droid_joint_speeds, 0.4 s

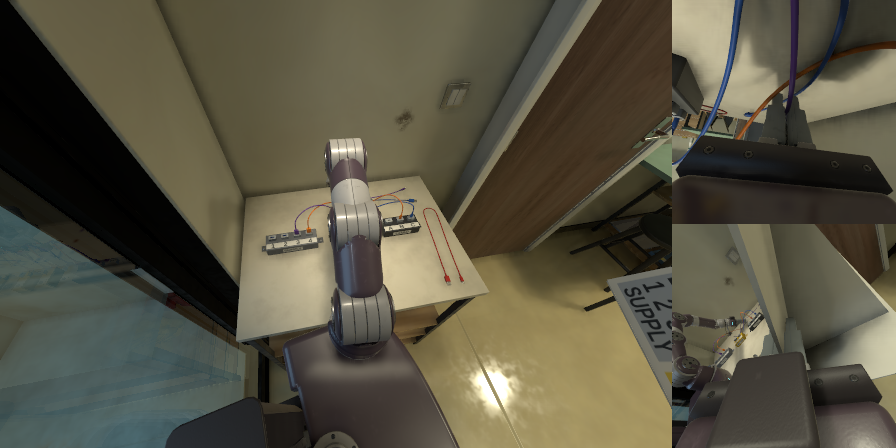R joints 41 18 27 86 -109 -93 77, 468 -264 334, 43 87 -22, 72 -48 -49, 7. L joints 75 58 8 81 69 39 -126, 322 663 35, 63 8 -77, -13 99 -1, 6. Torso joints 712. Base. Head 70 52. Camera -32 72 741, 21 58 -79, 94 -34 0

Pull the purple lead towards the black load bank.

[0.00, 0.00, 0.00, 0.00, 0.00, 0.00, 0.00, 1.00, 0.00, 0.00, 0.00, 0.00, -0.01, 0.00, 0.01, 0.83, 0.000, 0.000, 0.000, 0.000, 0.00, 0.00]
